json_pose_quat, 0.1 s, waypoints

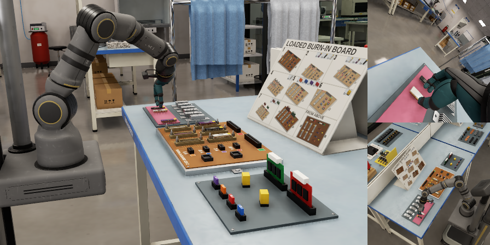R 411 275 841, 0 0 -100, 1 100 0, 22, tips 13 22 105, 18 56 105, 3 56 105. Base. Camera 119 -1230 1185, 24 94 -26, 97 -25 -3
{"arm": {"position": [0.411, 0.275, 0.841], "rotation": [0.002, 0.004, 1.000, -0.001], "gripper": 0.022, "thumb": [0.013, 0.022, 0.105], "index": [0.018, 0.056, 0.105], "middle": [0.003, 0.056, 0.105]}, "base": [0.000, 0.000, 0.000]}

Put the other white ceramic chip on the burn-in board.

{"arm": {"position": [0.411, 0.272, 0.824], "rotation": [0.003, 0.004, 1.000, 0.001]}, "base": [0.001, 0.000, 0.000]}
